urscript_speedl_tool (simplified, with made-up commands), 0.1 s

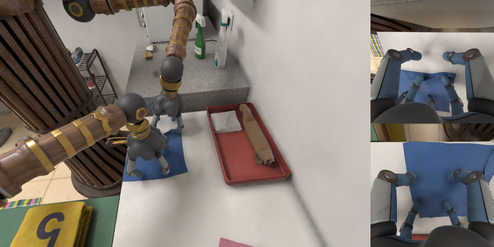R -156 580 337, 0 100 0, 64 0 77, 100, tips 0 -59 179, 60 0 179, 1 60 179, -59 0 179. L -117 571 527, -21 98 3, 62 11 77, 80, tips 0 50 179, 50 0 179, 0 -50 178, -50 0 179. Base. Camera 1419, -4 74 68, 100 5 0

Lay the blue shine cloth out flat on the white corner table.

right: speedl(in_tool([-0.008, -0.007, 0.000, 0.00, 0.00, 0.00]), a=5)
right: rq_move(126)
right: set_thumb([0.000, 0.000, 0.000])
right: set_index([0.000, 0.000, 0.000])
right: set_middle([0.000, 0.000, 0.000])
right: set_ring([0.000, 0.000, 0.000])
left: speedl(in_tool([0.000, 0.000, 0.000, 0.00, 0.00, 0.00]), a=5)
left: rq_move(150)
left: set_thumb([0.000, 0.000, 0.000])
left: set_index([0.000, 0.000, 0.000])
left: set_middle([0.000, 0.000, 0.000])
left: set_ring([0.000, 0.000, 0.000])
set_base([0.000, 0.000, 0.00])
